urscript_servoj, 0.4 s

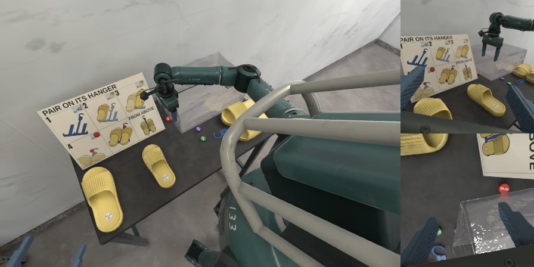R joints 81 36 -79 78 -98 94 -30, 548 -212 173, -1 1 -100, 94 -33 -1, 81. L joints 10 28 37 108 -72 93 -55, 417 323 313, 48 -87 -7, -87 -47 -12, 110. Torso joints 428. Base. Camera 151 150 830, 29 -46 -84, -81 -58 4
servoj([1.4134, 0.6253, -1.3868, 1.3551, -1.7034, 1.6340, -0.5151]) # right
rq_move(67) # right
servoj([0.1788, 0.4882, 0.6439, 1.8844, -1.2627, 1.6181, -0.9629]) # left
rq_move(0) # left
set_torso([0.428])
set_base([0.000, 0.000, 0.0000])

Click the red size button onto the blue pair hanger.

servoj([1.3004, 0.5619, -1.4335, 1.2620, -1.7755, 1.4938, -0.5364]) # right
set_base([0.000, 0.000, -0.0001])
